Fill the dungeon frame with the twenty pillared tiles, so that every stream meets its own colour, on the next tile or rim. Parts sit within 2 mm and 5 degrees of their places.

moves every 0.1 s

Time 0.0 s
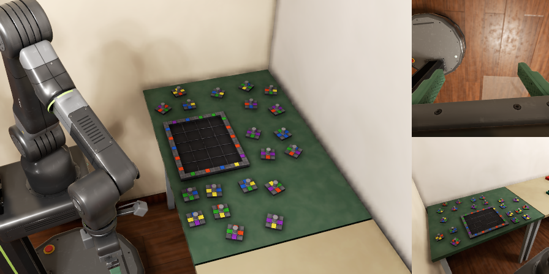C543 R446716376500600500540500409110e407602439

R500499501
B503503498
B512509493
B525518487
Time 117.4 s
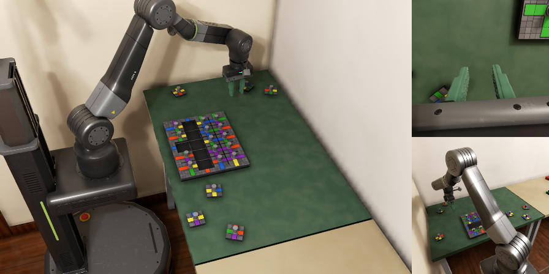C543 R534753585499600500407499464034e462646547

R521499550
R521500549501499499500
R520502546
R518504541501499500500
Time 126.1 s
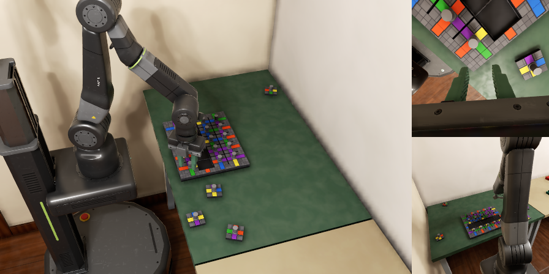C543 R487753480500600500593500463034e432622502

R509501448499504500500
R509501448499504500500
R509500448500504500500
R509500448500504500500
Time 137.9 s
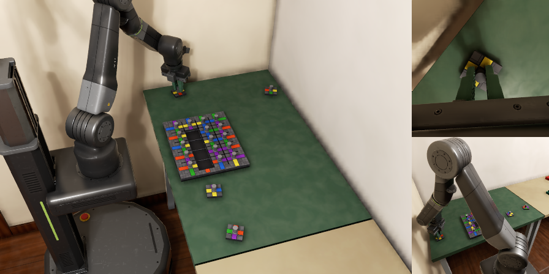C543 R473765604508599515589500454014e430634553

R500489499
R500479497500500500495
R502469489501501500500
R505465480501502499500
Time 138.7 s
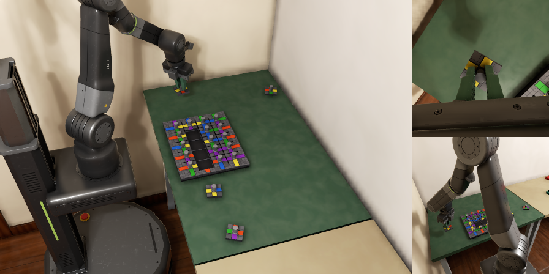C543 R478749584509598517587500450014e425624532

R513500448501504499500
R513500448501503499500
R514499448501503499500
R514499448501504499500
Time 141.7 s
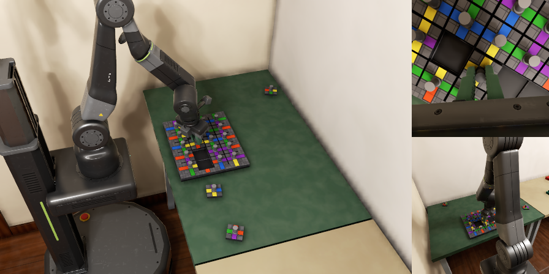C543 R494762522514597519578501437014e440624513

R499504500493500504500
hold
hold
R499501499500500500520
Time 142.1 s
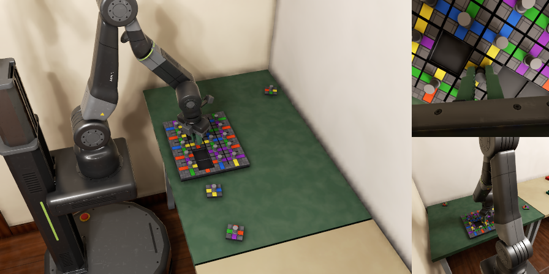C543 R494763522511599513578500438014e441625515

hold
hold
hold
hold
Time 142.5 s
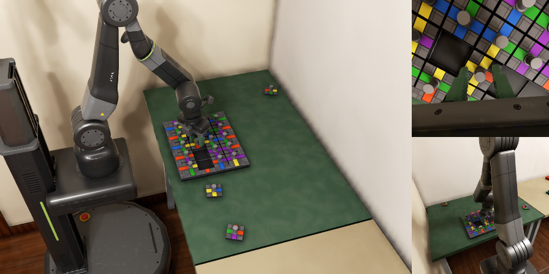C543 R494764522510599513578500438034e441625515

hold
R499498500
R499489500
R501480502
R511477512
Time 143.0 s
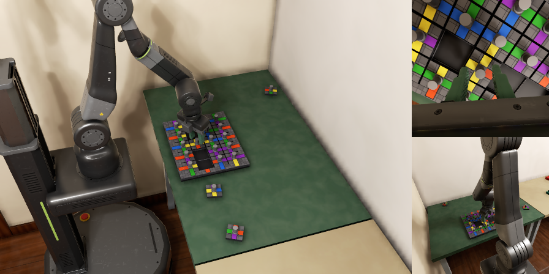C543 R494759522510599513578500438034e437624514

R522480524
R530488533500499500500
R534495537500498500500
R535499539500498501500
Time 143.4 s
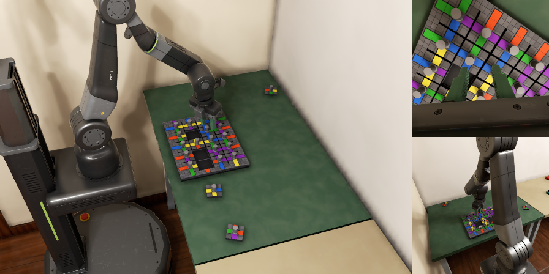C543 R506753535510599513579500439034e440625518

R535500539
R535500539500499500500
R535500539500498499500
R535500538500498500500
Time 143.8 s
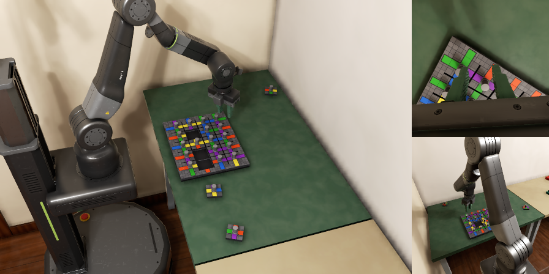C543 R522754552509599512580500440034e452632528

R535499538500498500500
R535499538
R534499539500499500500
R535499538500498500500
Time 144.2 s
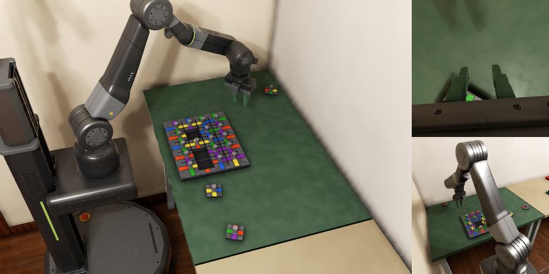C543 R538754569508599512582500442034e462641538

R535499538
R535499538500499500500
R535499538500498500500
R535500538
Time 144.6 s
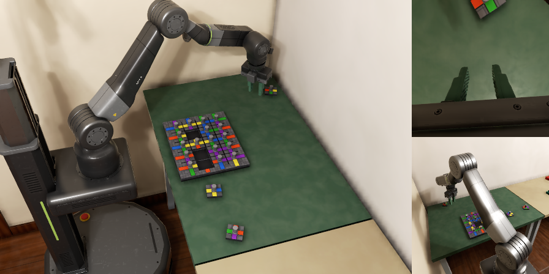C543 R554753586507599511583500445034e473654548

R534500538500499500500
R532501536500499500500
R529504532500499499500
R521508522
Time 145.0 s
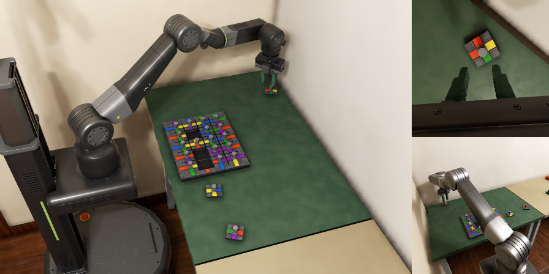C543 R569755602506599510584500446034e483674558

R512510512501499499500
R505506504
hold
R499499499
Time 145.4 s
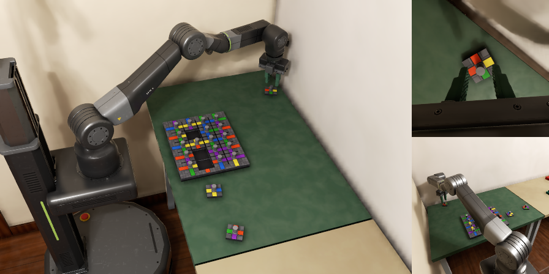C543 R572758606507599511585500447034e486681560

hold
hold
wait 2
R499498498
hold
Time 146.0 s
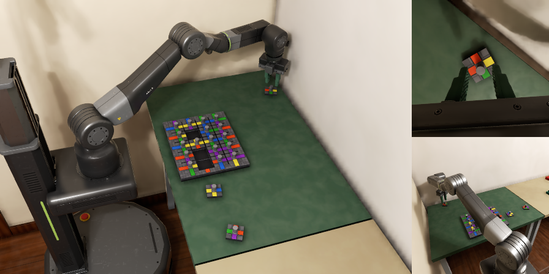C543 R572758605507599511585500447034e485680560

hold
hold
R499509499500500500494
R499517500
R499517500
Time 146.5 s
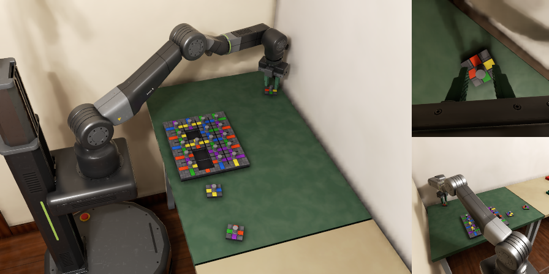C543 R572763606507599511585500447032e486682560

R499511499
R499505498500500500494
hold
R500499499500500500494
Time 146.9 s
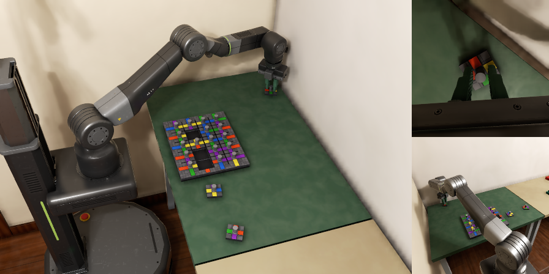C543 R572765605507599511585500447016e486683561

hold
R499499499500500500494
hold
hold
R500497500
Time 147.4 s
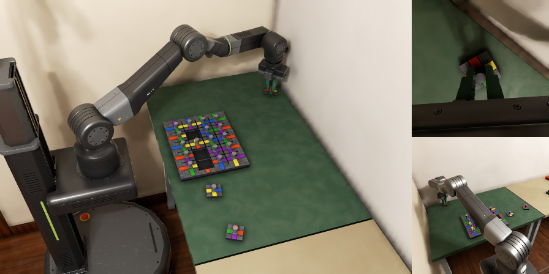C543 R572765605507599511585500447014e486683561

R500489499500500500495
R498479497500501500500
R494468491501507501500
R489463483501515502500
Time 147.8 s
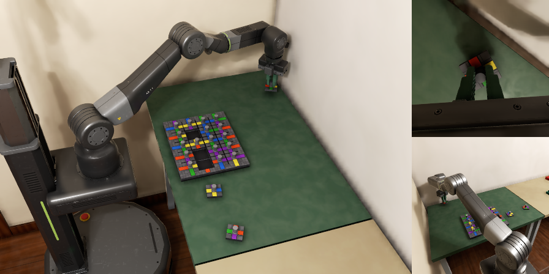C543 R571757604507599511582501443014e485678559

R481472470500523503500
R474485459500528503500
R472494454500531503500
R471497454500531504500
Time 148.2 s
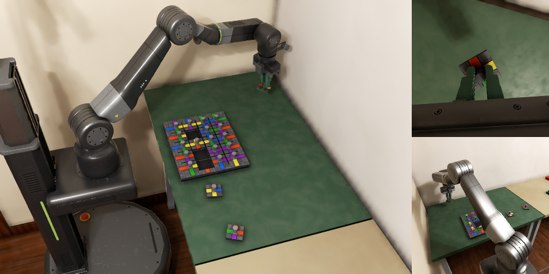C543 R561749588507599509553504415014e476659549

R471500455500531504500
R471499454500531503500
R471499454499531503500
R471499454499531503500
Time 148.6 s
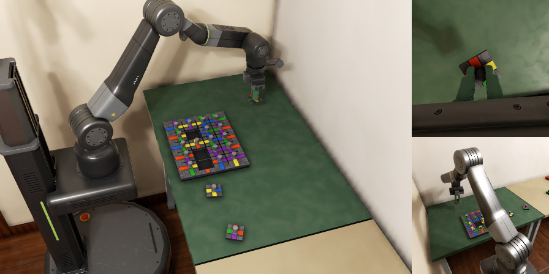C543 R548749569506600506508506400014e468646539

R471499455499531502500
R471499455500531502500
R471499455500531502500
R471499454499531502500
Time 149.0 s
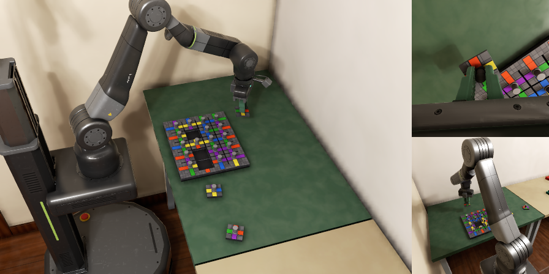C543 R535749549505600504461505408014e459636529

R471499455499531501500
R471499455499531501500
R471499455499531501500
R471500455499531501500
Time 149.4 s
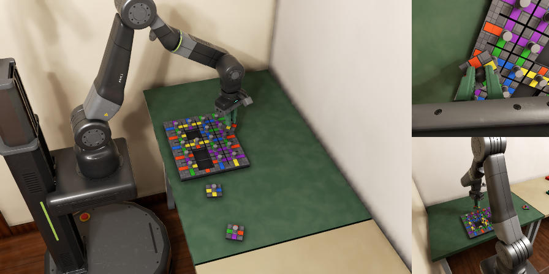C543 R523749529504600501423504436014e451630520

R471500455499531501500
R471499455499531500500
R470499455499531500500
R471501456499530500500
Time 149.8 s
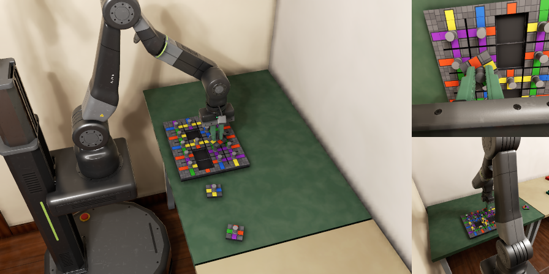C543 R510749509503600498402503479014e442625512

R475509461498527500500
R479516468498523500500
R488519481499515500500
R495519493500508499500
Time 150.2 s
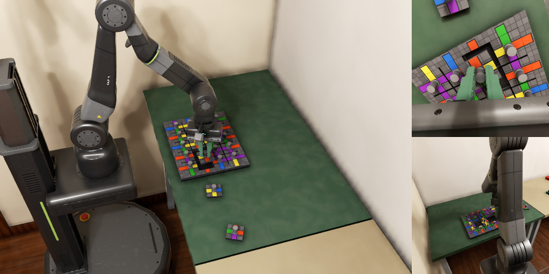C543 R501755496502600496401503513014e442625507

R499512499
R500503501500501500500
hold
hold
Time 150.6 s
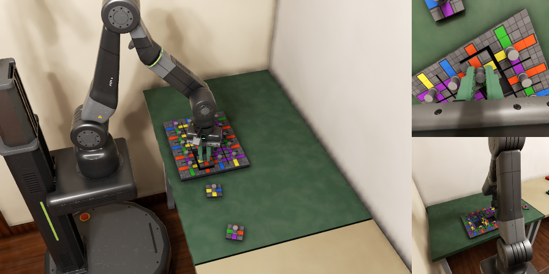C543 R501759496502600496401503516014e445626508

hold
hold
hold
R499500501
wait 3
R500506499
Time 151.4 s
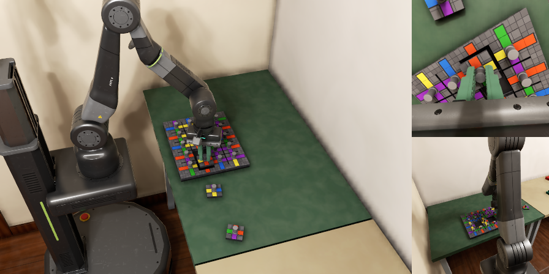C543 R501759496503600496401503516014e445626508

R500511498
R499509499499500500500
R499504500
R498501499
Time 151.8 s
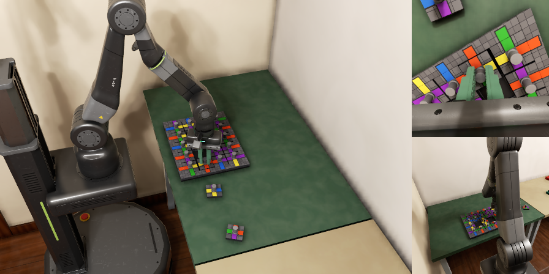C543 R501763495502600495401503516014e448627508

R498500497
R499501498495500502500
R499503499491500504500
R500503500493499503500
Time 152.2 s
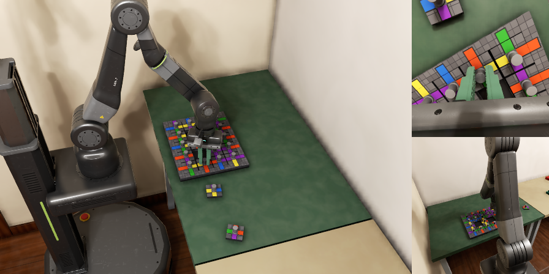C543 R500763495499599487401501516014e450628510

hold
R500502500500500500500
hold
R500501500
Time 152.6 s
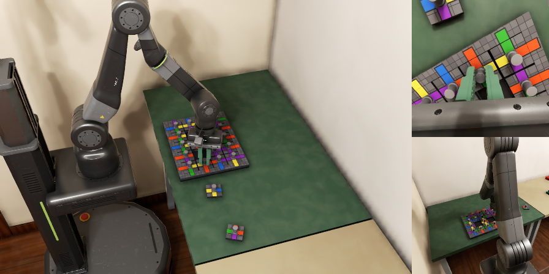C543 R500763495498599486401501515014e451629511

R500498500
R500494500
R500489501503500496500
R499487501505500493500
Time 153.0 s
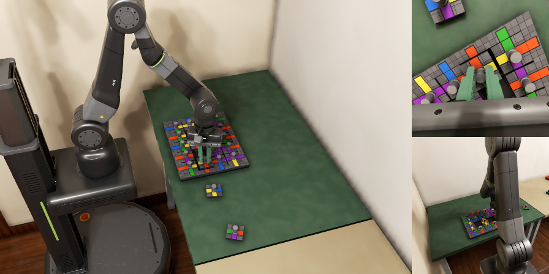C543 R501760495502599489401504515014e448627510

R498492501503500495500
R500497501
hold
hold
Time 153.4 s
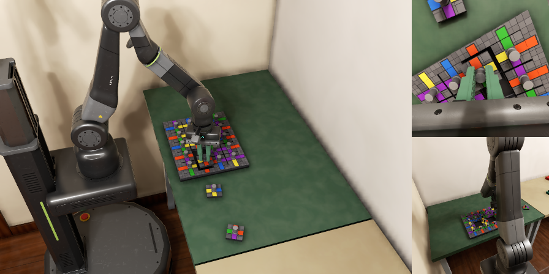C543 R501759495505599490401506515014e444626509

R499505499
R499510499
R499509499
R499505499
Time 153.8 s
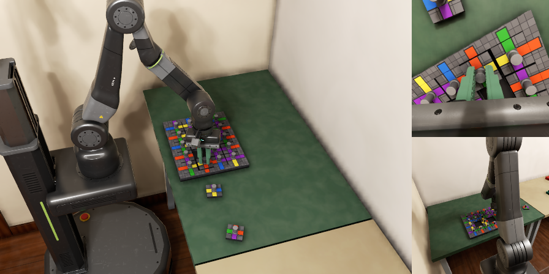C543 R501762495505599490401506515014e447627509

R498501498
R498500498499500501500
R499501499495500503500
R500504500491500504500
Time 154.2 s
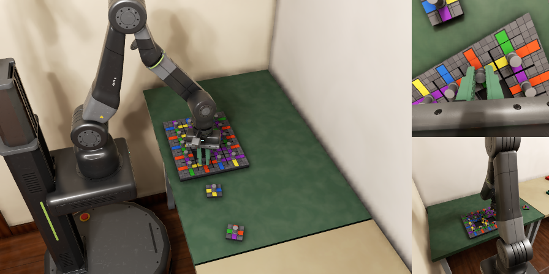C543 R500763495502599485401504515014e449628510

R500503500493500503500
hold
hold
R499501499500501500520
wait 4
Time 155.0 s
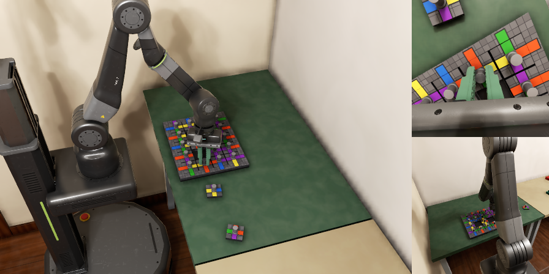C543 R500763495500598481401503515014e451629512

hold
hold
hold
R499498500
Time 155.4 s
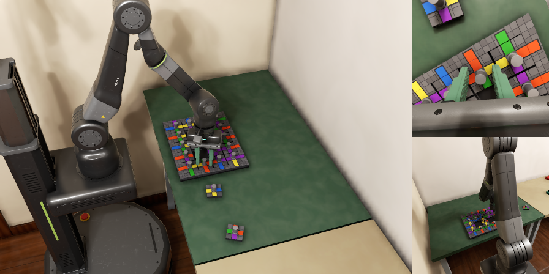C543 R500764494499598481401502516034e451629512

R499489500501500500500
R501479497
R505476482501500500500
R511479467502499500500
